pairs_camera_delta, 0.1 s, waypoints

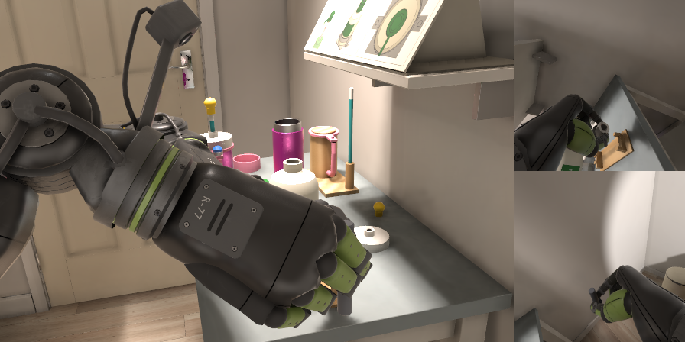R 63 70 326, 57 43 70, 69 21 -69, 1, tips 15 36 125, 16 57 126, 7 45 63, -10 43 55, -22 42 51. L 108 139 640, 19 64 75, -92 38 -9, 7, tips 15 -30 124, 15 -62 125, 7 -44 68, -9 -40 59, -21 -40 54. Base. Camera 446, -5 -94 -34

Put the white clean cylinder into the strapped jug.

R: position x=+0 y=+0 z=+0 rotation rx=-0.1 ry=+0.2 rz=+0.0 grip=-1 thumb thumb_x=+1 thumb_y=+12 thumb_z=-4 index index_x=+2 index_y=-11 index_z=-4 middle middle_x=+0 middle_y=-1 middle_z=+1 ring ring_x=+0 ring_y=+0 ring_z=+0 little little_x=+0 little_y=+0 little_z=+0 | L: position x=-5 y=-20 z=-17 rotation rx=-4.4 ry=+0.1 rz=-1.6 grip=-7 thumb thumb_x=+2 thumb_y=-20 thumb_z=-7 index index_x=+3 index_y=+19 index_z=-7 middle middle_x=+0 middle_y=+0 middle_z=-2 ring ring_x=+0 ring_y=+0 ring_z=+0 little little_x=+0 little_y=+0 little_z=-1 | base forward=+0 left=-1 turn_left=-0.1
